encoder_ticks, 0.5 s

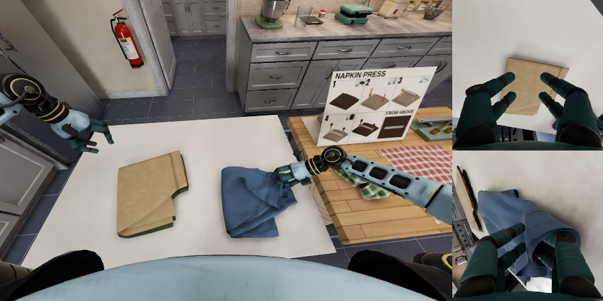R joints 40 71 -71 102 -64 51 -85, 390 -208 40, -2 68 -73, 2 -73 -68, 3, tips 19 -11 129, 19 8 129, -19 10 129, -19 -8 129. L joints 78 84 -76 96 -84 85 -43, 456 436 209, 10 -15 -98, 57 -81 18, 38, tips 19 27 131, 19 -27 131, -19 -27 131, -19 27 131. Torso joints 712. Base. Head 0 54. Camera 126 0 622, 58 0 -81, 0 -100 0
2502,2856,1239,3210,1322,2628,1077,3,19,-11,129,19,8,129,-19,10,129,-19,-8,129,2933,2998,1189,3141,1089,3012,1561,38,19,27,131,19,-27,131,-19,-27,131,-19,27,131,712,0,0,2048,2048,2666

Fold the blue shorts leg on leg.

2523,2829,1248,3168,1326,2682,1055,0,19,10,117,19,-23,108,-19,-22,108,-19,23,107,2933,2998,1188,3140,1089,3012,1561,38,19,27,131,19,-27,131,-19,-27,131,-19,27,131,712,0,0,2048,2047,2666
